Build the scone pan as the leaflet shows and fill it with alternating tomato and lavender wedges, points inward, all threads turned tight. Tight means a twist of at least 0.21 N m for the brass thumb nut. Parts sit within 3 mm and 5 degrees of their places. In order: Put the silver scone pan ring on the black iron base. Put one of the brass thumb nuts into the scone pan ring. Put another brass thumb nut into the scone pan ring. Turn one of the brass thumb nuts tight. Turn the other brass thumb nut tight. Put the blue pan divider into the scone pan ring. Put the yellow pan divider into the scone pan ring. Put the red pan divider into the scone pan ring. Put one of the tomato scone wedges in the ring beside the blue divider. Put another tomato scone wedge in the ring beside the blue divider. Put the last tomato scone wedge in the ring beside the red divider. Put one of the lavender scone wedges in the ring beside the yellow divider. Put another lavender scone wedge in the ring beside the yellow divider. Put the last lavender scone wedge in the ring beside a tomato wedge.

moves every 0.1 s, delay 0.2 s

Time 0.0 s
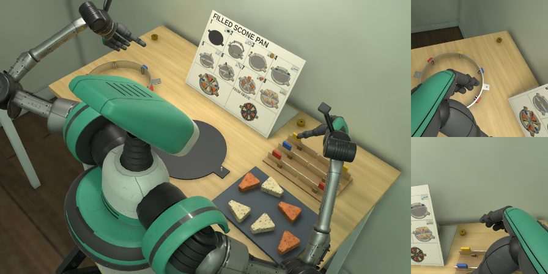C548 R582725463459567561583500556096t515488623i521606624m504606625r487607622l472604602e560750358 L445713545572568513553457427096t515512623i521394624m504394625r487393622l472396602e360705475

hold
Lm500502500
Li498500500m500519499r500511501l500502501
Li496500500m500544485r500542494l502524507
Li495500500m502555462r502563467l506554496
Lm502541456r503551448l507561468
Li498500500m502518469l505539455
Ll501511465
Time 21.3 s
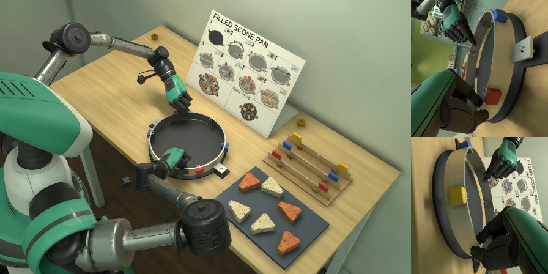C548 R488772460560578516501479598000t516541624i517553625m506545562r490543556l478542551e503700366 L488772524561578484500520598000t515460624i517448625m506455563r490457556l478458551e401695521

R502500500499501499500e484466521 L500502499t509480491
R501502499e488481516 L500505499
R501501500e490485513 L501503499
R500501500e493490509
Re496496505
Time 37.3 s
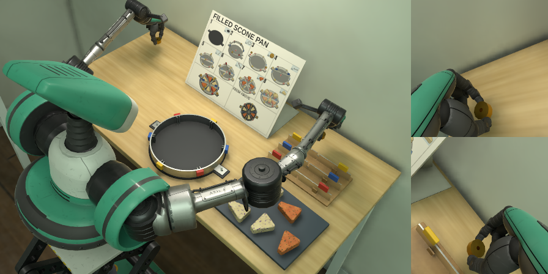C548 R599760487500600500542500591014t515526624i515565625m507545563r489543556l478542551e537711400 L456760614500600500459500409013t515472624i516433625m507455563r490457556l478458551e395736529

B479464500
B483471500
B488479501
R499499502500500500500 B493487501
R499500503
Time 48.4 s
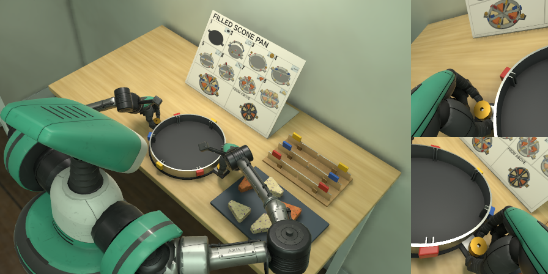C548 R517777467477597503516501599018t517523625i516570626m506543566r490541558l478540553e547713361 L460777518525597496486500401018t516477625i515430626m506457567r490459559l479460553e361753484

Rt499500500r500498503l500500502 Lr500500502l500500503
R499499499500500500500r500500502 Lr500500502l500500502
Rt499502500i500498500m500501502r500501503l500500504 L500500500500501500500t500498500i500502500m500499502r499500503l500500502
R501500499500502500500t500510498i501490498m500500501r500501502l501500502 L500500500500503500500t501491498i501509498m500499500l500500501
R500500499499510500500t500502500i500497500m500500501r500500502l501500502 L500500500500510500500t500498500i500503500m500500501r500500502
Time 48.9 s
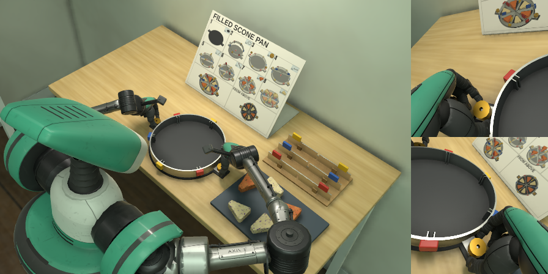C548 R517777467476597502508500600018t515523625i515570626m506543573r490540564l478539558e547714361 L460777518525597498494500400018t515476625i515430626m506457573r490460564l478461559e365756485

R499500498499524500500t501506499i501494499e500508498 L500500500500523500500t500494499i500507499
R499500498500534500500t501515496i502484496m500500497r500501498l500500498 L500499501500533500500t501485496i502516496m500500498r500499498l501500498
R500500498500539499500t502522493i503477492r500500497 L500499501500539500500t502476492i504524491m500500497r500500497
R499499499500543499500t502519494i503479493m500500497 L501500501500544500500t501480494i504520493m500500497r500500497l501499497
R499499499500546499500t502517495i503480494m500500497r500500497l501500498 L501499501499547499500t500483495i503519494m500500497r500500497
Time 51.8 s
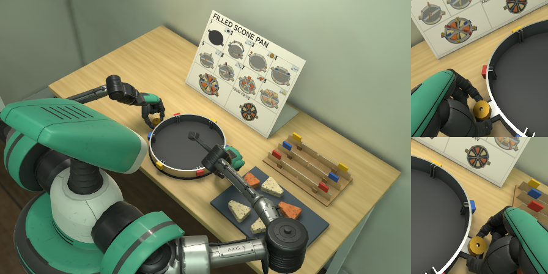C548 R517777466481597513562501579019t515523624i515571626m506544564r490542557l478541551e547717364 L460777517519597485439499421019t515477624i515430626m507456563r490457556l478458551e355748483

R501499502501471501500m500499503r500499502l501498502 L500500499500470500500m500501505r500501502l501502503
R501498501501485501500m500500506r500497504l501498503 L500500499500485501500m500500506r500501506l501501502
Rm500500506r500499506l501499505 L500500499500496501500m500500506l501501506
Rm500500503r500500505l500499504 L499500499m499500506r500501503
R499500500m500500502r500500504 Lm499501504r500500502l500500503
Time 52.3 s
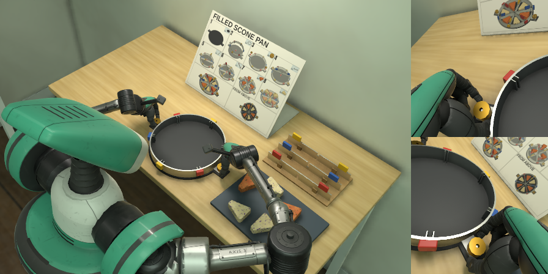C548 R517777467476597501508501600019t515523624i515571626m506544567r490541559l479540553e547715361 L460777518525597498494500400019t515477624i515429626m507456568r490459559l478460553e365757484

Rm500500502r500500502l500500502 Lm500500502r500500502l500500502
Rr500500502 Lm500500501
Rm500500502l501500502 L500500500r500500502
Rm500500502 L500501500m500500501l500500501
Rl500500501
Rm500500502
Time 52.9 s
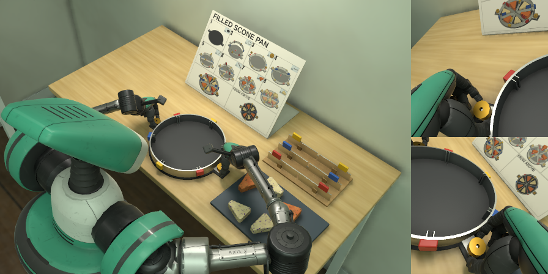C548 R517777467476597502508500600019t515523624i515571626m507544572r490540565l479539558e547715360 L460777517524597498494500400019t515477624i515429626m506457573r490459565l479460559e366757484

hold
hold
R500500500501502500500t500505500i500495500 L500500500500502500500t500496501i500505500
R500500499500506500500t500510498i501489498m500500499r500500499l500500499 L500500500500506500500
R499500498499518500500t500502500i500497500m499500500r500500501l501500500e500506497 L500500500500519500500t500499500i500502499
R499500498499531499500t500502500i500495499r499500500 L500500501500531500500t501494498i501508498l501500499
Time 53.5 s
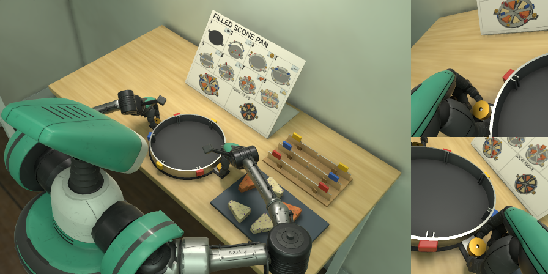C548 R517777467476597503511500599016t515525624i515569626m507543575r490540566l478539559e547716360 L460777517524597498492500400017t515475625i515431626m506457574r490459565l478460560e365757484

R499499498500538499500t501508498i501489497m500500498r500500498l500500499 L500499501500538500500t500498499i500503499l501500500
R499499498501544499500t501514496i502483495m500500497r500500497l500500497 L501499501500544499500t500495499i501505499
R499499498501550499500t501511497i502486496m500500497r500500497 L501499501499550499500t500488498i502513497m500500498r500500498l500500499
R498499499500552499500t501509498i502487497m500500497r500500497l501501497 L502498501499551499500t501480494i503521493m500500497r500500497l500500497
R498499499500551499500i502488497m500500497r500500497 L502498501500551498500t502478493i504524492m500500497
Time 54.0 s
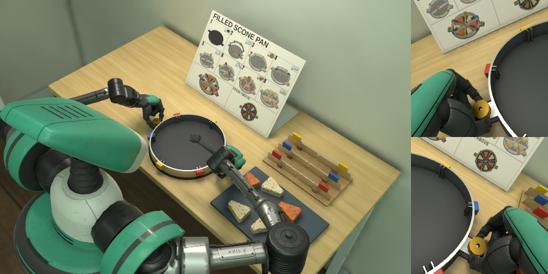C548 R517777467482597516569500573012t515528624i515567625m506544572r490540564l479539557e547718363 L460778518517597483433499426013t515473624i515432625m506457574r490459565l479461559e355747484

R498498499500539499500m500500497r500500497l501501498e487505539 L502498500500540498500t501481494i503521494m500500497r500500497l501500497
R499498499499519499500i501490497m500500497r500500497l500500498 L502498500500520498500t501483495i503518495m500500497r499500497
Rt502508498i501491497m500500497l500500498 L501498499t501485496i502515496m500500497l500500498
Rt502507498i500492498m500500497r500501497l500500498 Lt500487497i502511497m500500497r500500497l500500498
Rm500500497l500501498 Lt500491498i501508498m500500497l500500498
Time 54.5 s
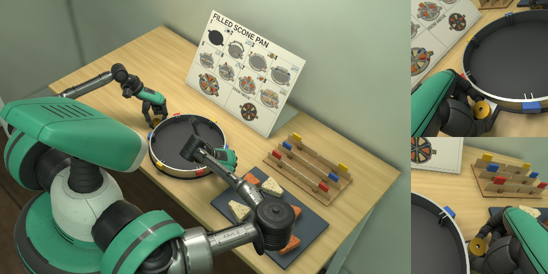C548 R517777467496597524599500517013t514527624i516567625m506544567r490540559l479540553e542722381 L460778518504597476402500482012t515473624i515434625m507457569r490460560l479460555e361747489

Rt500504499i500496499m500500499r500500499l500500499 L500498499500499500500t500495499i501504499m500500499r500500499l500500499
R500499499500498500500t499500500i501500500m500500502r500499501l500500501 L500499499500497500500t500499500i500501500m500500502r500500502l500500501
R501499499500485500500t500499500i501501500m500500502 L499499499500484501500t501500500i500499500m500500502r500500502
R502499500500464501500t500499500i501501500 L499500498500464501500t501501500i500499500e482502488
R502500500500450501500t500498500i500502500r500500501e513492453 L498500498500451500500t501502500i500498500e488520480
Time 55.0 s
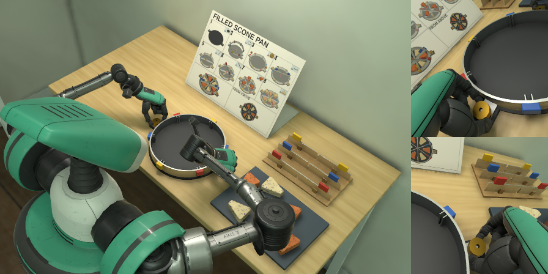C548 R517777467495597523598500521014t514526624i515568626m506543566r490540558l478540552e542722380 L461778518506597476403500477014t515474625i515433626m507457567r490460560l478460554e361746488

R501500500501445501500 L498499498501446500500t500503500i500498500
R501499501501447501500e505487467 L498499499501447501500i500498500e508520492
R501499501501454501500t500499500m500500503r500500502l500500502 L499500499501454500500
R501498502501460501500 L500499500501459500500
R501499502501467501500m500500502 L500500499500466501500i500501500m500500501l501500501e526513507
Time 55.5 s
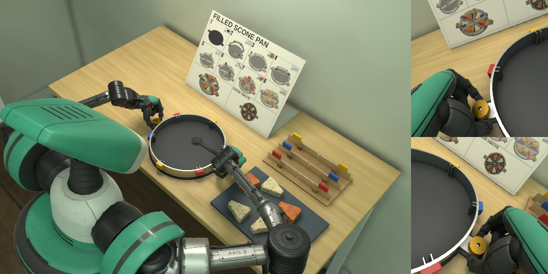C548 R517777467479597509545501589018t515524624i516570626m506544567r490540559l478540553e547718362 L460778517522597489456500410019t515477625i515429626m507457568r490460560l479460555e357753482

R501499501502481501500m500500502r500500502l500500501 L500499498500481501500m500500503r500500502l500500502
Rm500500502l500500502 Lm500500505l501501503
Rm500499503r500500502 Lt500499500m500500502r500500502
Ri499500500m500500502r500500502 Lm500500502r500500502l500500502
R500500500500501500500t500503500i499496500m500500503r500500504l501499503 Lt500495500i500504500m499500502r500500503l500500502
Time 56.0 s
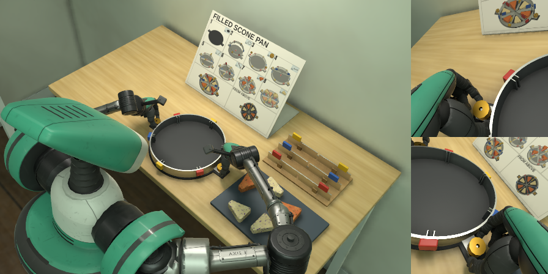C548 R517777467476597502508500600018t514523624i516570626m506543571r490540562l478540556e547717360 L460777517525597499494500400019t515477625i515430626m507457572r491460562l479461557e366759483

R501500500500502500500t501506499i500493498m500501502r500500503 L500500501500502500500t501493499i501507499
R500500499499508500500t500500501i500498500 L500500501500508500500t501483495i502518495m500499499r499500499l500500499
R499500498499521500500t500501500i500497499 L500500501500522500500t502477492i504524491m500500497r500500497l501500497
R499499498500533499500t501512497i502486497m500500499r500500498l500500499 L500500501500533500500t501486496i502514496m500500497
R499499498500539499500t503524492i504474491m500500497r500500497l500500497 L500500501500539500500m500500497r500500497l501499497
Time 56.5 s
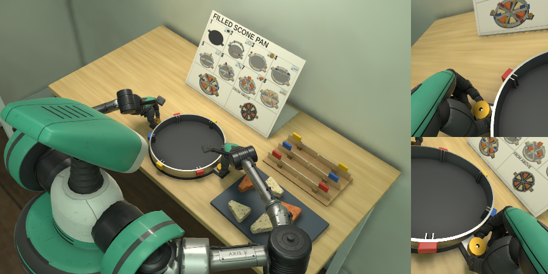C548 R517777467476597505523501597016t515525624i515568625m506543574r490540566l479539559e547717360 L460778518523597495478500402012t516472624i516434625m506456572r490460563l479461558e362756483

R499500498500546499500t503526491i505472490 L501500501499546500500t501481494i502518494m500500497r500500497
R499499499500551499500t503523492i504474490m500500497r500500497l501500497 L502500501499551499500t500482494m500500497l500500498
R498499499500552499500t503521493i501476491m500500497r500500497e491506544 L502499501499552498500m500500497r500500497l500500498
R497499500500551499500t505520494i497478492m500500497l501501498 L502499501500550498500t501482495i502518495m500500497l500500498
R498498500500535499500t505517495i501481494m500500497r500500497l500500498 L502499500500535498500
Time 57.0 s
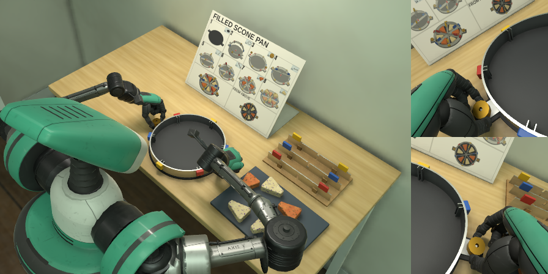C548 R517777467486597520584501555011t513529624i519566625m506544570r491540562l479539556e546719367 L460778518512597480417499444012t515472624i516434625m506457568r491460560l479461554e355746485

R499498499499514499500t503514496i502485496m500500497l500500498 L501499499500515499500m500500497r499499498l500499498
R500499499499503500500t503510497i502490497m500500497r499500497l500500498 Lt500483496i502514496m500499498
Rt502506499i501492498m500500497r499501498l500501498 L500499499t500487497i502512497
Rt501505499i501495499 Lt500490498i502509498m500499499r500499499
R500499499500498500500t500502500i500498500m500500501r500500501l501500500 L500499500500498500500t500496499i500504499r500499500
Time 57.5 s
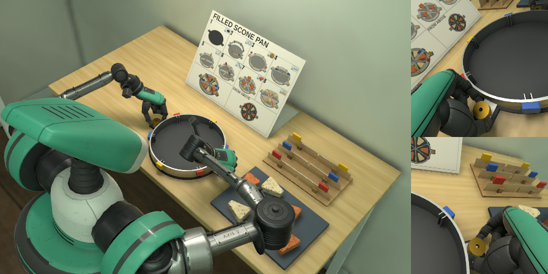C548 R517777467496597524599500516013t516527624i515566625m507544565r490540558l479540553e542722381 L460777518504597476402500482013t516473624i515434625m506456563r490459557l478459551e362748488

R500499499500495500500t500501500i499500500r501499501l500499501 L500500499500495500500t500500499i499500500m500501501r500500501
R501499500500479500500t500499500i500501500e507493480 L499500499500479501500t500501500i499499500m500501501r500501501
R501500500500459500500i500501500 L499500498500459501500t500501500i500498500e483507484
R501500499500448501500t500498500i500502500 L498500497501448500500t501501500i501498500e491523479
R502500499500445501500e508492458 L498500498501445500500t501502500
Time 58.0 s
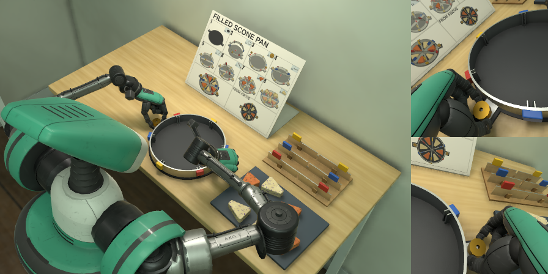C548 R517777467491597522592500538016t516525624i515568626m507544565r491539559l479540553e544720377 L460778518509597478408499460016t515475624i515432626m506456564r490459557l478459551e359746487

R502499501500449501500i500501500e504488472 L499498499501449500500i500499500e512520494
R501499502501456501500 L499499500501456500500t500501500
R501500502501461501500 L499500499500461501500i500500499e526517505
R501499502501471501500m500500501r500500501 L500499499500471501500m500500502r500500502l500501502
R501499501501486501500m500500504r500500502l500500503 L500499499500486501500m500500505
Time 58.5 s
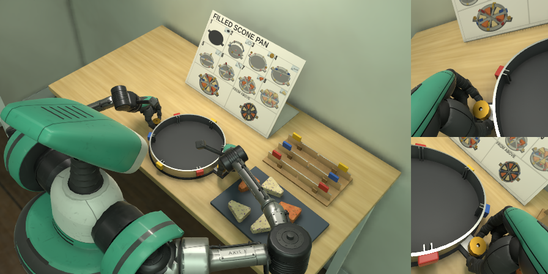C548 R517777467477597504520501598018t516524624i515570626m507544566r491539559l478539553e547715360 L460777517525597495482500402019t516477624i515430625m506456564r490460557l478459551e363759482

Rm500500506r499501505 Lm500500506
Rm500500506 Lt499500500m500500505r500500502l500500503
Rm500500504r499500503l500500502
R500500500500501500500t499501500i500497499m500500503r500500503l501500504 L500500500500501500500t499496500i499503501m500500505r500500507l501501506
R500500500500503500500t500509499i501489498m500500501r500500502l501500503 L500500500500503500500i500503501m500500504
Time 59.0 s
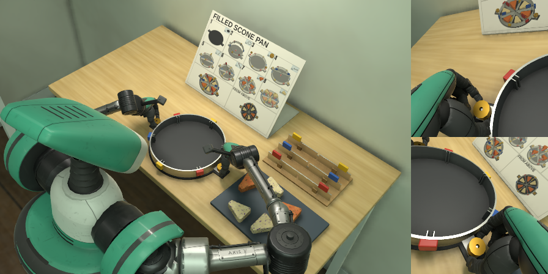C548 R517777467476597502508500600018t516524624i515570626m507543572r490540563l478539556e547716360 L460777517524597498494500400019t516477624i515430625m506457570r490460560l478460555e367761482

R499500499500512500500t499502500i500497500m499500501r500500502e500502497 L500500501500512500500i500504500r500500504e488490501
R499500497500525500500t501505499i501495499e500510496 L500500501500526500500t500497499
R499500497500535500500t502516495i503484495m500500498r500501498l500500498 L500500501500535500500t501490497i501510497m500500498r500500498l500499498
R499500498500541499500t503525492i504475491m500500497r500500497 L500499501500541500500t501482495i502516495m500500497r500500497l501500497
R498499499500547499500t502520494i503477492m500500497r500500497l500500497 L501499501500547499500t501480494i503520494m500500497r500500497l501500497
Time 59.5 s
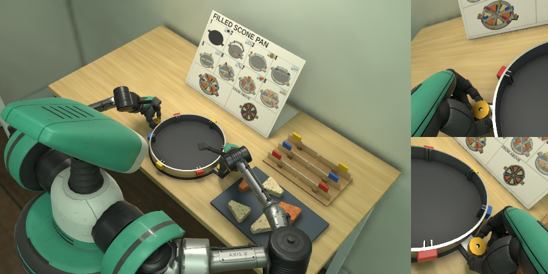C548 R517777467477597509540501592012t515528624i516568625m506543573r490540566l479539559e547719359 L460778518522597490461499408013t516473624i515432625m506457574r490460565l479461559e359754482

R498499499500551499500i502477492m500500497r500500497 L502499501499551499500t501478493i504523492m500500497r500500497l501500497
R498499499500553499500i502479493m500500497r500500497l501501498e489506547 L502499502499552499500t501477493i504524492m500500497r500500497
R498499499499548499500t503518495i502481494m500500497r500500497l501501498 L502498501500548498500t502479493i504522493m500500497r500500497l500500498
R499498499499529499500t503516496i502483495m500500497r500500497l500501498 L502498500500529498500t502479493i503520493m500500497r500500497l500500498
Rt503514496i502485496m500500497l500500498 Lt501482495i502517495m500500497l500500498
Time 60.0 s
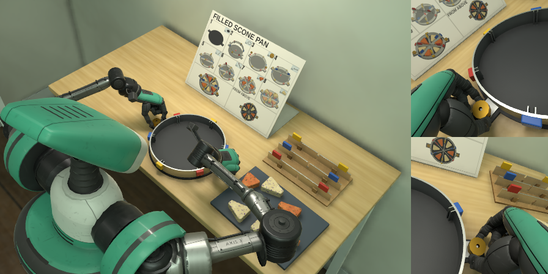C548 R517777467491597524595500533011t514528624i516566625m506543569r490540561l479540555e545722373 L460778518507597477406498465012t515472624i515434625m507457569r490460561l479461555e358747486

Rt503512497i501487497m500500497r500501497l500500498 L501498499500502499500t500484496i501514496m500500497r500499497l500499498
Rt502510497i501489497m500500497l500501498 Lt500485496i502513496m500500497
Rt502508498i501491497m500501498 Lt500489497i502510498l500499499
Rt501505499i501494499l500500499 L500499500500499500500t500492498i501506498
R500499499500498500500t500502500i500498500m500500501l500499501 L500499499500497500500t500498500i500502500m500500501
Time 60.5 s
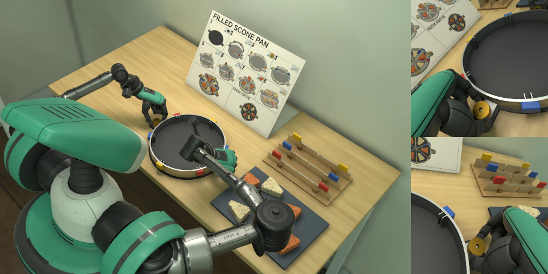C548 R517777467496597524599500517013t515527624i515566625m506544564r490541557l478541552e542724381 L460778518504597476402500483013t515473624i515434625m507457564r490459557l479460552e362749488

R500499499500491500500t500499500i500501500r500500501 L500499499500491500500t500501500i499500500r500500501l500501501
R501500500500473500500i500501500e510493473 L499499499500472501500t500501500i500499500e483496491
R502500500500455501500t500499500i500502500 L498500498500455501500t500501500i500498500e486515481
R502500499500448501500t500498500 L498500497501448500500t500501500i500498500e495525479
R502500500501447501500i500502500 L498499498501447500500
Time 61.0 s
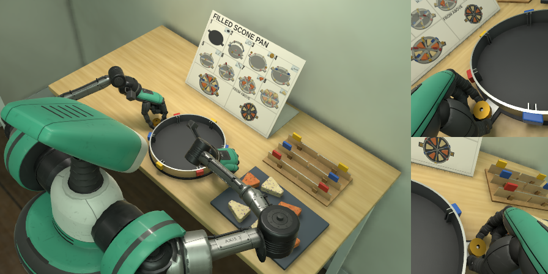C548 R517777467487597520585501552016t515525624i515569626m506544565r490541558l478540553e546721371 L460778518512597479415499447016t515475624i515431625m507457565r491459558l478461553e357750484

R501499501501452501500m500500501e504489474 L499498499501452500500
R501500502501458501500 L499500500500458500500
R501499502501462501500 L500500499500462501500e527515505
R501499502501474501500m500500504r500500502l500500502 L500499499501473501500t500501500m500500502r500501501l501500501
R501499501501489501500m500500506l500500503 L500499499501488501500m500500505r500500502l501500502
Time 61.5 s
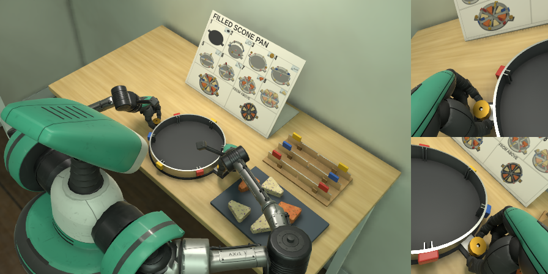C548 R517777467477597505524501597018t515524624i515571626m506544565r490541558l478540553e547717360 L460778518524597494477499403018t515476625i515430625m507457565r491459558l478461553e361759480

Rm500500506r500499506l500499503 Lm500500506r500500502
Rm500500505l500500502 Lr500500502l500500502
Rt500501500i500497500r500500505l501499504 Lt500498500i500502500m499500505r499500506l500500505
R500499500500502500500i500497499 L500500500500501500500t501497500
R500499499500504500500t501513497i502486496m500500499r500501500l501499501 L500500500500504500500t501487497i502513497m500500501r500500503l500500502
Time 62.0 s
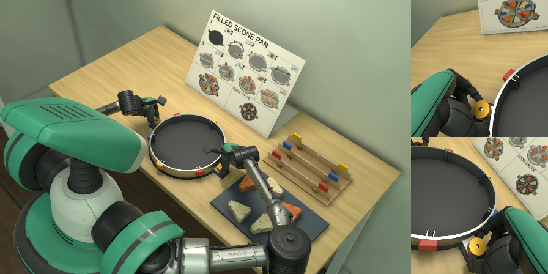C548 R517777467476597502508500600018t515524624i515570626m506543573r490540564l478540557e547717360 L460777517524597499494500400018t515476625i515430625m507457572r490460562l479461556e367761482

R499500498500514500500t500503500i500497500m500500501r500500501l500500501 L500500500500515500500t502475492i504524492m500500497r500499498l500499498
R499500498499529500500t501508498i501491498m500501500r499500500 L500499501500529500500t502476492i504525492r500500497l501500497
R499500498499538499500t502521494i502477493m500500498r500500498l500501498 L500499501500538500500m500500497r500500497l501499497
R498500498500544499500t504530488i505467486m500500497r500500497 L500499501499544499500t502477492m500500497r500500497
R498500498500549499500t503526490i504471488m500500497r500500497 L501499502499549499500t501479493i502522492m500500497l500500498
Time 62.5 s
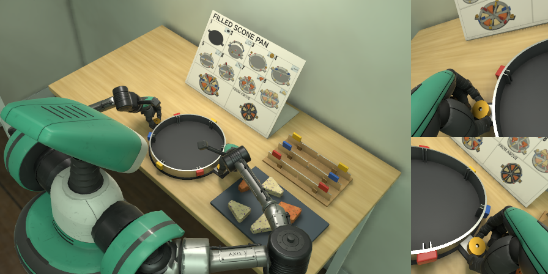C548 R517777467477597508537501593013t515528624i516567625m506544573r490540566l479539559e547717359 L460778517522597491464500407011t516472624i516433625m506457571r490459563l479460557e362758481

R498499499500552499500t503524492i505473490m500500497r500500497l501501498 L501499502500552499500t501482494i502520493m500500497r500500497l500500498
R497499500500554499500t504521493i499476491m500500497r500500497l501501498e487507551 L502499502500554499500t501484495i502517494m500500497l500500498
R497498501500543499500t510525491i492473487m500500497r500500497l500501498 L502498501500543498500t500487497i502513497m500500497r500499497l500499498
R499499500499521498500t512524492i498474489m500500497r500500497l500500498 L501498501499522498500t500488497i502512497m500500497l500499498
Rt510520494i500480493m500500497l500500498 Lm500499498r500499498l500499498
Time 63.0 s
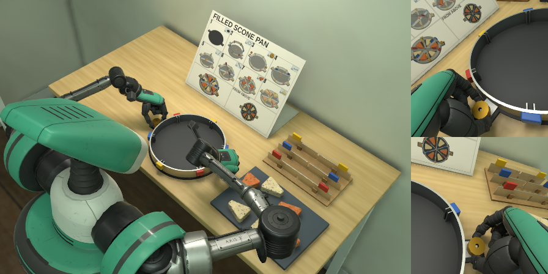C548 R517777467494597524598501521011t511528623i518565625m506544568r490540560l479541555e543721379 L460778518505597477403499477012t517473624i515434625m506457566r490459558l479460553e362750487

Rt509514496i498485495m500500497r500501497l500501498 Lt499488497i502511497r500499498
R500499501500500500500t507511497i496488496m500500497l500501498 Lt499493498i501506498m500499499l500499499
Rt503509498i500492498m500501498l500501498 Lt499496499i501503499m500499500r499499500
Rt500506499i501495499r499501499 Lm500500501r499500502l501500501
R499499500500499500500t500503499i500497499r500501500 L500499500501499500500t499497500i500502500r500500501l500501501
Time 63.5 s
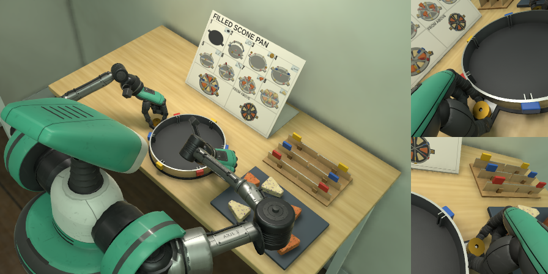C548 R517777466496597524599500516013t518527624i515566625m507544563r490541557l478542552e542722381 L461778518504597476402500482014t516474624i515433625m506456563r490458556l478458551e363750488

R499499500500497500500t500501500i500499500m500499501r500500501l500500501 L500499500501497500500t500499500i500501500m500501500r501500499l500501500
R500500501500484500500t501499500i500500499 L499499500500484500500t501500500i500499500m500500499l500500499
R501500501500464501500t501499500i500501500 L498500499500464501500t500501500i500499500r500500499e483503487
R502500500500450501500t500498500i500501500 L498500497500451501500t500501500i500498500e487514482
R502500499500446501500t500497500i500502500 L498500497500446500500
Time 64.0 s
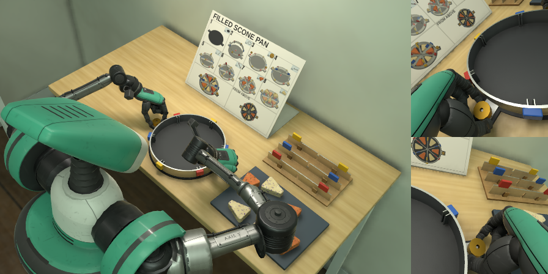C548 R517777467490597522591500542015t518525624i515568625m507543564r490541557l478542552e545721374 L460778518510597478410499456016t516475625i515432625m506456563r491458556l478459551e358750485

R502500500500448501500e505487468 L499500498501448500500
R501499501501454501500t500499500 L499500499501454500500
R501499502501460501500 L499499499500460500500
R501500501501467501500t499500500m500500503r500499502l501499502 L500500498500467501500t500501500m500501504r500501502l500500502e526515506
R501499501501481501500 L501500498500481501500m500500506r500502506l500501503
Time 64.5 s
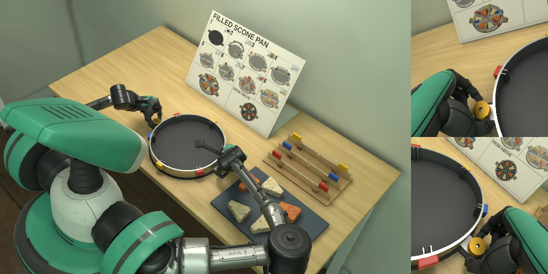C548 R517777467478597506531501595019t518523624i515570625m507543564r490541558l478542552e547716360 L460777518524597493471500404018t516476625i515430625m506456563r490458556l478459551e360756481

Rt498500500m500500505r500498503l500498503 Lm500501507l501502506
Rm500500506r500498503l500499504 Lm500500506
Rt498500500m500500503r500500502l500499504 L499500500t500501500m500500502r500500502l501501504
Rm500500502r500500502l501499503 Lm500500502r500500502l500500502
Rt499501500m500501504r500501504l501499503 Lt500498500m500499503r500500504l500500503
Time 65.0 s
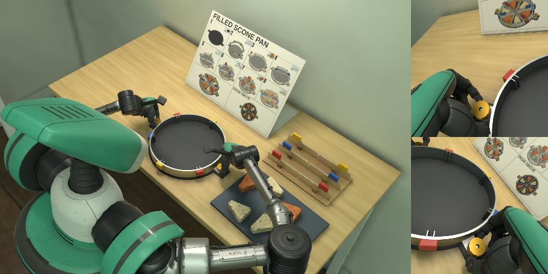C548 R517777467476597502508500600019t516523624i515570625m507543570r490539562l478540556e547717360 L460777517525597498494500400018t516476625i515430625m506457571r490460562l479461557e367761482

R500500500500502500500t499505500i500496500 L500500500500501501500l500500502
R500499500500504500500l500500501 L500500500500504500500t500486497i501512497m500499500r500500501l501500500
R499500499500514500500t500506499i501494499m499500500e500503497 L500500500500515500500t500497500i500502500m500500501r500500501l501500500
R499500498499528500500t502518495i503482495m500500497r500501498l500500498e500510497 L500500501500528500500t500492498i500506499m500501500r499500500
R499500497500536500500t504529489i505472489r500500497l501500497 L500499501500536500500t501482494i502518495m500500497r500499498l500500498
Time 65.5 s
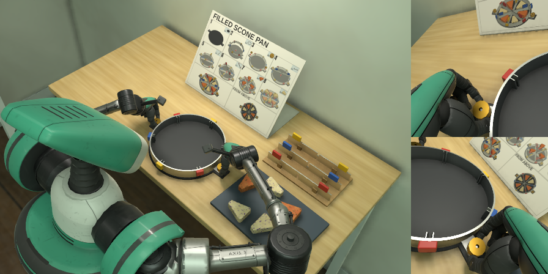C548 R517777467476597503513500599015t515526624i515568625m507544574r490540566l479539560e547717360 L461778517524597497488500401013t515472624i515432625m506456573r490460566l479461559e366760482

R499500498500542499500t504526491i504473490m500500497 L500500501500542499500t502471489i505528490m500500497r500500497
R498499499500548499500m500500497r500500497l501500497 L501500502500548499500t501475491i504526491m500500497r500500497l500500497
R498499500500552499500t505524492m500500497r500500497e493506540 L501499502499551499500i503525491m500500497r500500497l501500497e501487509
R498499500500553499500t505522493i503476492m500500497l500500498 L502499502499552499500t504477492m500500497r500500497
R498499499499545499500t503517495i502482495m500500497r499500497l500500498 L502499502500545498500t502480494i503520494m500500497r500500497l500499498
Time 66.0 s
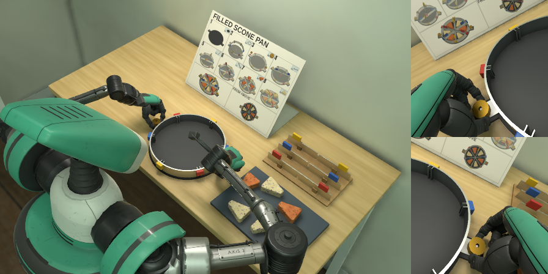C548 R517777467484597519578501563011t514529624i516567625m506544570r491540562l479539556e547722364 L460778517514597481423499436011t515471624i516433625m507457571r490460563l479461557e356749483

R499499500499525499500t502514496i501486496m500500497l500500498 L502498501500525498500t502483495i502516495m500500497r500500497l500500498
R499499500t502510497i500490497m500500497r500501497l500501498 Lt500486496i501512496m500500497l500500498
R500499499t502507498i501493498m500500497r500501498l500501498 Lt499488497i501509498m500500497r500499497l500499498
Rt502506499i501494499m500501498 Lt499490497i501508498m500500497l500499498
R500499500500499500500t501504499i501496499 L500499500500499500500t500494499i501505499m500500499r500500499l500500499
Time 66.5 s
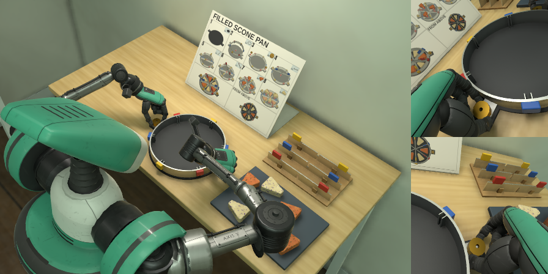C548 R517777467496597524599500516013t515527624i515567625m507544565r490540558l479540553e542725380 L460778518504597476402500482012t517472624i515434625m507456566r490460559l479460553e362750488

R500499500500497500500t500501500i500499500m500500501r500500501l500500501 L500499500500497500500t500499500i500501500m500500501r500501501l500501501
R500499500500488500500t499500500i500501500e505494489 L500499500500488500500t501500500i500499500m500500502
R501500500500469500500t500499500i500501500 L499500499500469501500t500501500i500499500e483499489
R502500500500453501500t500499500i500502500 L498501498500453501500t500501500i500498500r500500501e484509483
R502499499500447501500t500498500i500502500 L498500497500447501500i500498500e492515484
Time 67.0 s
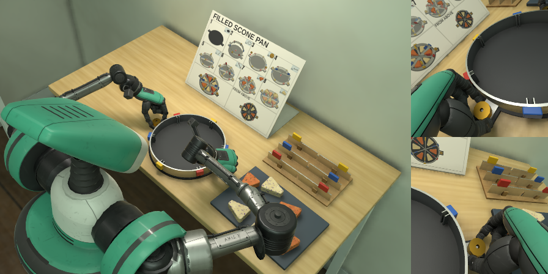C548 R517777467491597522592500538015t515526624i515569625m507544565r490541558l478540553e544723375 L460778518509597477408499460016t516475625i515432625m507456565r491460558l478460553e359749486

R502500500500448501500 L499500497501448500500
R502499501501453501500e503489478 L499499499501453500500
R501500502501458501500m500500501 L499500499500458501500
R501499502501464501500i500499500r500499501l500499501 L500499499500463501500e527515507
R501498502501478501500m500499504r500500502l501499502 L500499498501477501500t500502500m500500504r500500502l500500502
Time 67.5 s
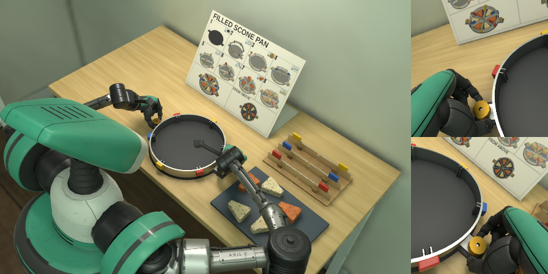C548 R517777466478597507534501594018t515524624i515571625m507544565r490541558l478540553e547719360 L460777518523597491467500406017t516475625i515430625m507456566r491460559l478460553e359756481

R501498501501492501500m500499506r500500502l501498503 Lt499502499m500500506l500501504
Rm500500506r500501504 Lm500500506r499499504
R499500499500500500500t500499500m500500505r500500504l500500502 L500500500500500500500t499500500m500500502r499499504l501500504
Rt500502500i500497500m500501504r500500505l500501504 Lt499497500i500502500m499500503r500500505l501500503
R500500500500502500500t501504499i501495499m500500502l500501503 L500500500500502500500t500496500i500504500r500500503
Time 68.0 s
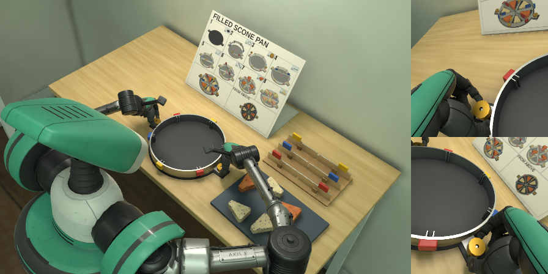C548 R517777467476597502508500600018t515524624i515570626m507543571r490541562l479538556e547718360 L460777517524597499494500400019t516477624i515430625m507457572r490460562l478461557e366760483

R500500499500506500500t502517496i503483495m500500499r499500500l500501500 L500500500500506500500t500496499m500500502
R500500498500519500500t500502500i500499500m499500500r500500501l500500501 L500500500500519500500t501483496i502517496m500500499r500499498l500500498
R499500498499532500500t500510498i501488497m500500499r500500499l500500499 L499500501500532500500t502472490i504528489m500500497r500500497
R498499498500540499500t502522493i503476492m500500497r500500497l500500498 L499499501499540500500t503471489i505529488m500500497r500500497l501500497
R498499498500546499500t504530488i505467486r500500497l501500497 L500499502499546500500t502473490i505527489m500500497r500500497l501499497
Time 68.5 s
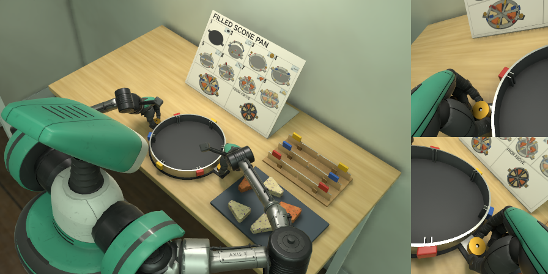C548 R517777467477597507534501594013t515528624i516568625m506543573r490540565l478539559e547718359 L460778518523597492467500405012t516472624i515434625m506457572r490459564l479461558e360755482

R498499499500550499500t504525491i504472489m500500497r500500497l501501497 L501499502500550499500t500478493i504524492m500500497r500500497
R498499499500552499500t504523492i503474490m500500497r500500497 L502499501500552499500t500481494i504520493m500500497r500500497l500500498
R498499499500552499500t503519494i503478493m500500497l501501498e486508549 L502499501500552499500t499485496i503516496m500500497r500500497l500500498
R498499499500537499500t502515496i503483495m500500497r500500497l500500498 L502499501499537498500t499489497i502512497m500500497l500500498
R499499500499516499500t502512497i502487497m500500497l500500498 L501498500499516498500t499492498i501509498m500500497r500499497l500499498
